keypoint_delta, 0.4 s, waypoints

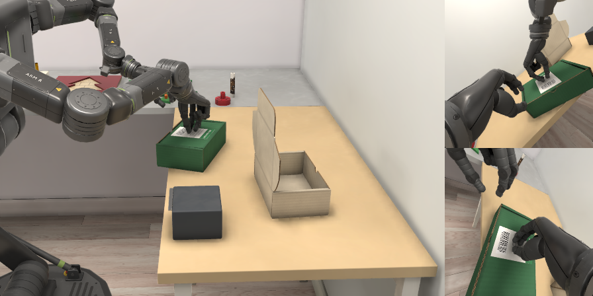R -91 568 1445, 0 100 0, 52 0 86, 5, tips 15 37 125, 24 57 125, 6 57 125, -10 40 66, -21 39 60. L -172 519 1553, 49 85 -21, -80 53 27, 24, tips 15 -27 124, 24 -67 125, 6 -66 125, -10 -40 66, -22 -39 60. Base. Camera 1455, 0 40 92, 100 -1 0

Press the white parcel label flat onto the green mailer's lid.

R469495509498500497503500505t500500500i500500499m500500500r500500500l500500499 L500500500498503501505498499t499500500i500500500m499501500r500500500l500500500 B500500500
